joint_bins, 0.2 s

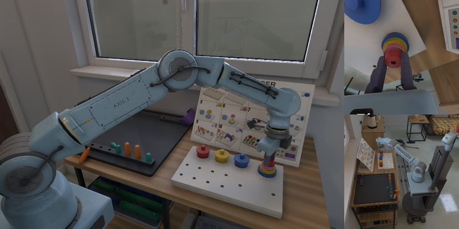R joints 38 62 -25 58 4 75 28, 507 -505 78, 0 0 -100, 93 -36 0, 27. Torso joints 493. Base. Camera -156 -474 532, 81 39 -44, 42 -91 -3

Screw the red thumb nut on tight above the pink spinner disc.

122 133 107 125 145 136 201 0 128 128 128 128
